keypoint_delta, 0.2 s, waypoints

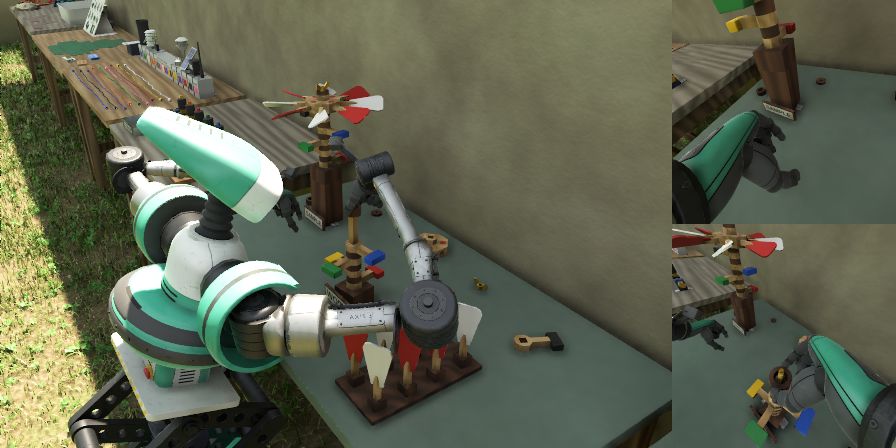R 25 615 1201, -42 87 27, 52 -1 85, 20, tips 15 22 124, 15 70 125, 7 45 63, -10 42 56, -22 42 51. L -134 793 1460, 40 91 -7, -14 -1 -99, 33, tips 15 -14 124, 15 -80 125, 6 -43 74, -10 -40 66, -22 -39 59. Base. Camera 1629, -1 48 88, 100 3 0

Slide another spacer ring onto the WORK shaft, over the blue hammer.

R500540499508501514492501487t500512497i501489497m500499500r500500500l501499501 L500500500499500496501500505t500500500i500500500m500500500r500500500l500500500 B500500500
